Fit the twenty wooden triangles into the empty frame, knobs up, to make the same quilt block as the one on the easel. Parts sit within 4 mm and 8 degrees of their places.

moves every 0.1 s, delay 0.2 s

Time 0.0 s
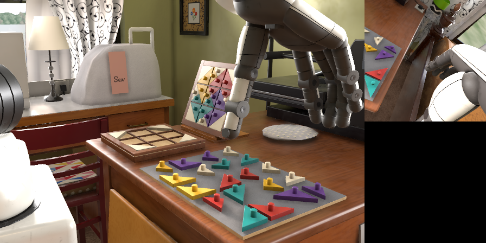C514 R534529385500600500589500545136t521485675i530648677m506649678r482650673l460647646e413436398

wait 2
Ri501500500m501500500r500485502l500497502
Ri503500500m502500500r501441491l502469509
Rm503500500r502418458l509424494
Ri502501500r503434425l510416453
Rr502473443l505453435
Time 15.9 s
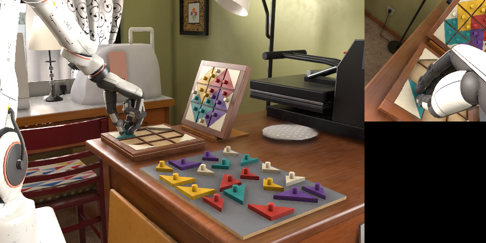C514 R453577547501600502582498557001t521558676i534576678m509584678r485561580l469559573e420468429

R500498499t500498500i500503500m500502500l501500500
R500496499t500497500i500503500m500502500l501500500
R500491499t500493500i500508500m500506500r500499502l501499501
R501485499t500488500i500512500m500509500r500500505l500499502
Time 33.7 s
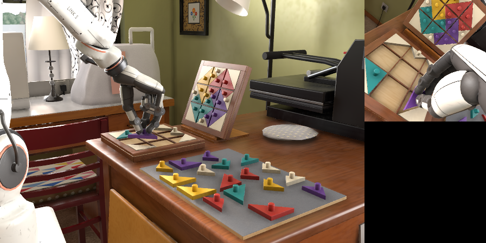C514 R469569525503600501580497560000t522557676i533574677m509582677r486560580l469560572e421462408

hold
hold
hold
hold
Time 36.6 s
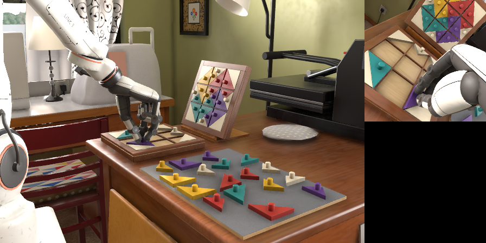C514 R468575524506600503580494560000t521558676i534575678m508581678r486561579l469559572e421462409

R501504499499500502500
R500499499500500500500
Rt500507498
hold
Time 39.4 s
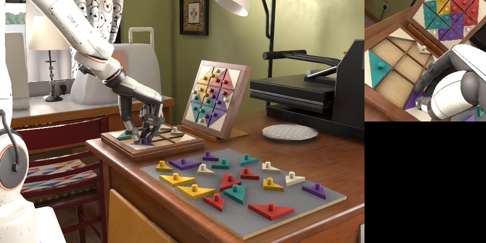C514 R468575524503600502580496560016t521549676i534584678m508590677r486559582l469558575e421462410

R506483493500501500500m500498500
R514487484500504501500m500496500r500499504l501499505
R522491475500506501500r500500503
R529495468500507501500r500500503l500500503
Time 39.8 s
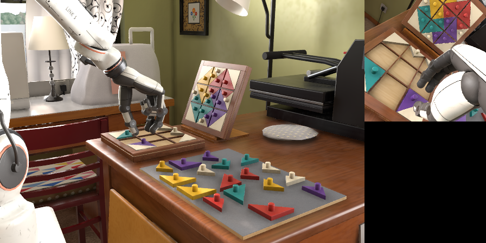C514 R472568521503600502581496558029t521542676i534592678m509593678r486557590l470556582e420462405

R534498463499508501500l500500502
R535499461499508500500r500500502
R535499461500508499500
R535501460500509499500
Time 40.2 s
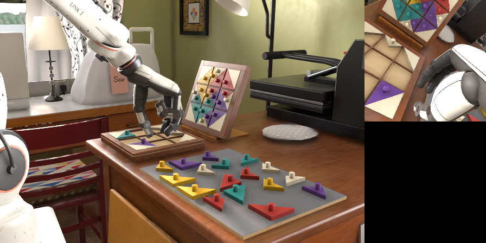C514 R485567506501600502587498549029t521542676i534592678m509591678r486557593l469555585e418461397

R535503460499509499500
R535506462499509499500
R534508463499508499500
R528509469499507499500
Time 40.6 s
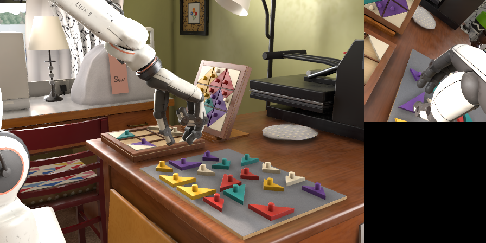C514 R501568489502600502593498537029t521542676i534592678m509591678r486557594l469555585e416461394

R521509475499506499500
R513508485
R507505492499502499500
R503502497
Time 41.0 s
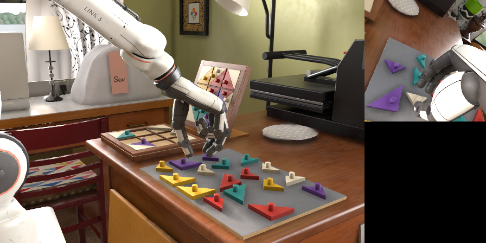C514 R510572478502600502596498529029t521542676i534592678m509591678r486557594l469555585e416461395

hold
hold
hold
hold
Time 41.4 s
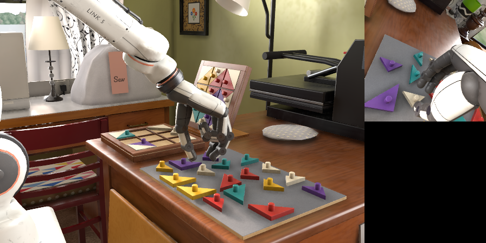C514 R511573477502600501596498528029t521542676i534592678m509591678r486557594l469555585e417461395

R499504500t500501500i500498500m500498500
R499509501t500504500i500495500m500495500
R499512500i500495500
R499511500i500495500m500495500
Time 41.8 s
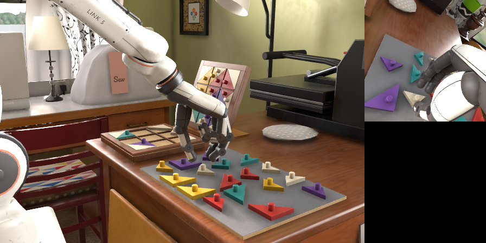C514 R511575478502600501596497528025t521543676i534589678m509589678r486557594l469555585e418461396

R499509499t500503500i500495500m500495500
R500506499i500495500m500495500
R500503499t500503500i500494500m500495500
R500501499t500503501i500494500m500495500
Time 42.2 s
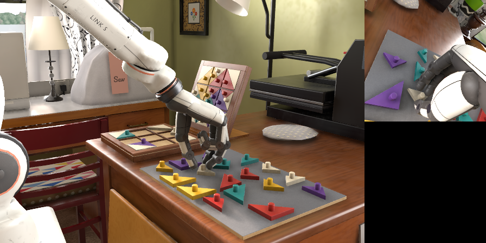C514 R511579478502600501596497528014t521547676i534583678m509583678r486557594l469555585e419461398

Rt500503501i500494500m500495500
R500500499t500505500i500494500m500495500
Rt500506500m500495500
Rt500504499i499498499m500499499
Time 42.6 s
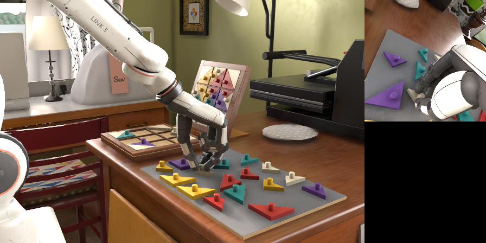C514 R511580478503600501596497528005t521550677i534575679m509577678r486557594l469555585e419461398

Rt501507497i499498498m500498498r500501498l501500498
Rt501511496i499496498m500497497r500500496l501501496
Rm499496498r500500496
Ri498494498r500500496l501501496
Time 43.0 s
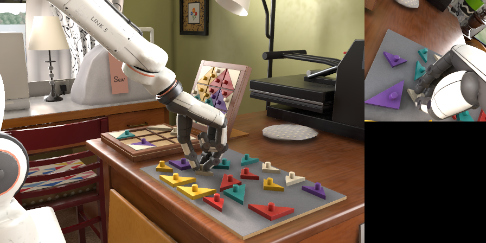C514 R511580478503600501596497528003t521552677i534575678m509576677r486557591l470556583e419461398

R500500500r500500496l501501496
Rm500497499r500501496
Rr500501496l500501497
Rr499501496l500501497
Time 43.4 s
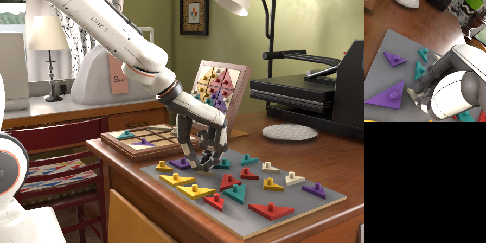C514 R511580478503600501596497528002t521552676i534576678m508575677r486557586l470557578e419461398

hold
Rr499501497l500501497
R499496500
R499488500
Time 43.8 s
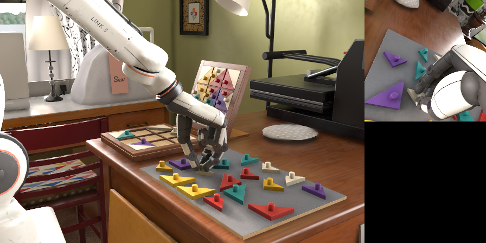C514 R511580478503600501596497528002t521552676i534576678m508575677r486558582l469558574e419461398

R499480501500499500500r500502499l500501499
R497477504500497500500
R491478514500492500500
R484480527500485500500
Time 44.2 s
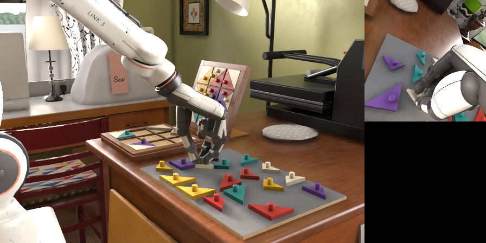C514 R510573479503600501595497530002t521552676i534576678m508576677r486560580l469560573e417461395

R478485538500480501500
R473492546500476501500
R470497550501473501500
R470498551501472501500
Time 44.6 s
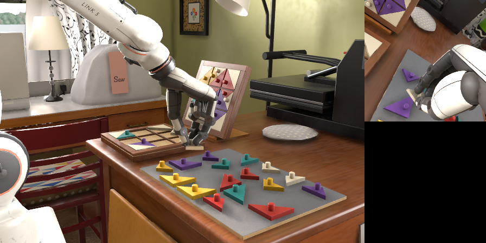C514 R503566491503600501586497551002t521552676i534576678m508576677r486560580l469560572e416461394

R470499551501473501500
R469500551502473501500
R469500552502472502500
R470499551502472502500
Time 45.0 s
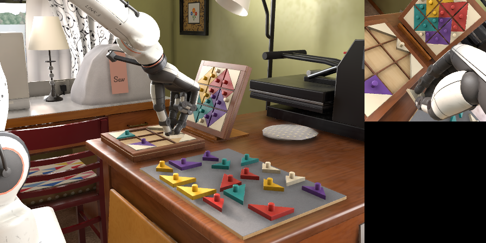C514 R488566517502600500554498584002t521552676i534576678m508576677r486560580l469560572e423462404

R469500552502473502500
R470501551502473501500
R470502550502473501500
R471504549502474502500
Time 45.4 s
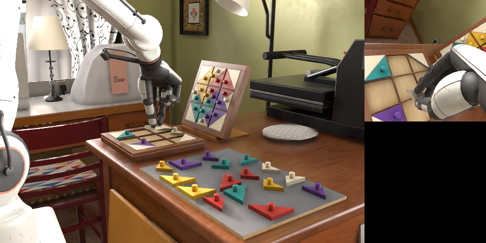C514 R475566539502600500515499599002t521552676i534576678m508576677r486560580l469560572e430465419

R474505544502477502500
R478506535502481502500
R485505524502487502500
R492504513502493502500
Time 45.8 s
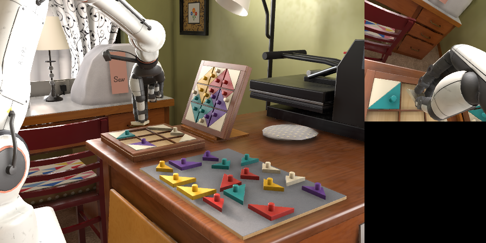C514 R464569558501600501481499598002t521552676i534576678m508576677r486560580l469560572e435472436

R497502505502497501500
hold
hold
hold
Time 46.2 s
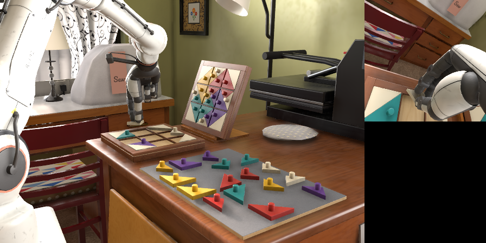C514 R461570562500600502473498596002t521552676i534576678m508576677r486560580l469560572e436475439

hold
hold
R500498498
hold
hold
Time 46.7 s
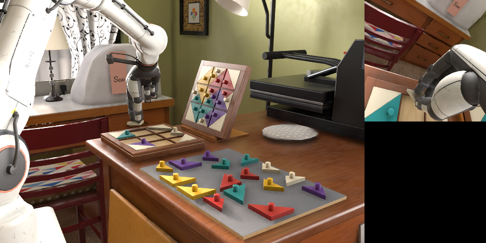C514 R461570562499600502474497596002t521552676i534576678m508576677r486560580l469560572e436475439

hold
R500500499499501501500
R501502499499501502500
R502504498499501503500
R503504498498501503500
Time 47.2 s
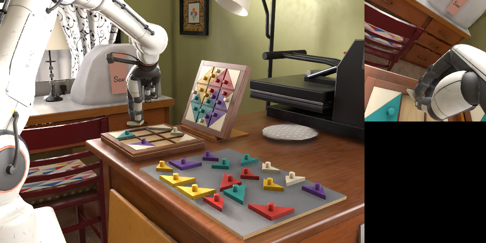C514 R462570562498600502475498597002t521552676i534576678m508576677r486560580l469560572e437475440

R503504498498501503500
R502504499498501503500
R502504499499501502500
R501505499
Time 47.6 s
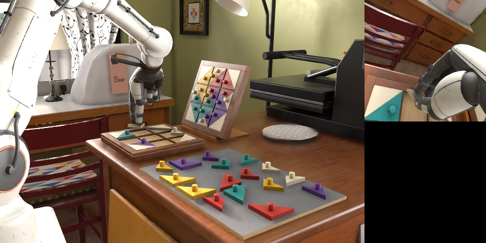C514 R463573562493600499476500597002t521552676i534576678m508576677r486560580l469560572e439477442

R500505498
R499504499500500500500
R500503501
R501501503
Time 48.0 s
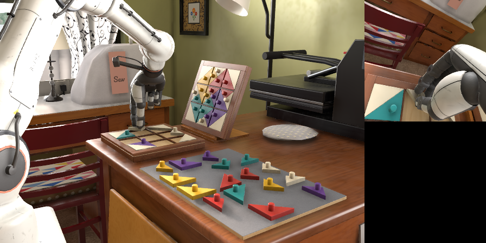C514 R463575562492600498477500597002t521552676i534576678m508576677r486560580l469560572e439478443

R501500503
R499500501502500497500
R497501499504500495500
R496502498504500495500
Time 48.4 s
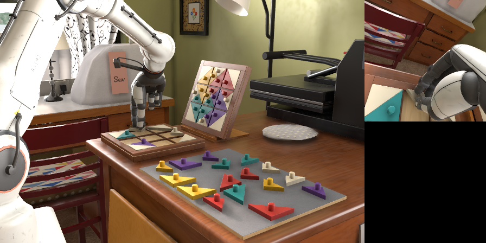C514 R463576563494600499477500597002t521552677i534575678m508575677r486560580l469560572e439478443

R497502498502500496500
R498501498
hold
hold
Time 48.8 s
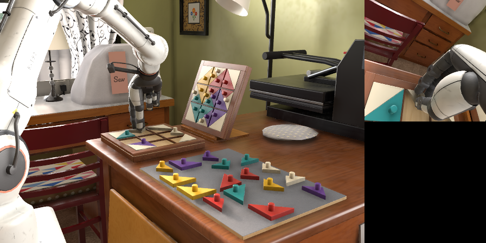C514 R462577563499600502477498597002t521552677i534575678m508575677r486560580l469560572e437476441

Rt501505498i499497499m500499499
R499499499t500501500i500501500m500500501
R499498499t500499500m500501500
Rt500498500i500502500m500502500
R499498499t500498500i500502500m500503500
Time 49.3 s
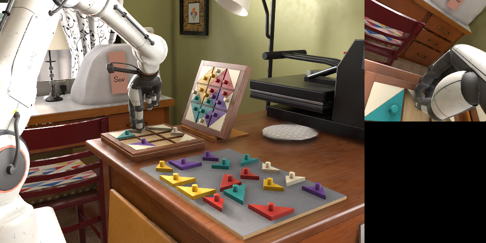C514 R462577563499600502477498597004t521551677i534576678m508575677r486560580l469560572e437476441

R500496499t500497500i500503500m500503500
R500490499t500493500i500511500m500510500r500499502l501497503
R501484498t500491500i500514500m500513501r500497509l500498504
R503480496t500494500i500510500r500498508l501497508
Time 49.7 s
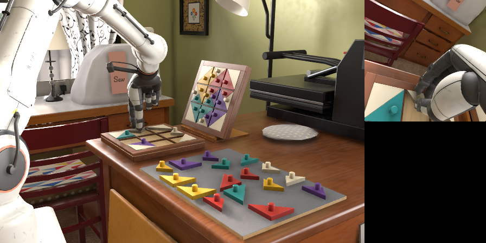C514 R462575563499600502477498597014t521546677i534581678m508581677r486560581l469559573e437476441

R507481491t501498500l501499505
R517486481501500500500r500500503
R528490471501499500500r500500503l500500502
R537495463r500500503l500500502
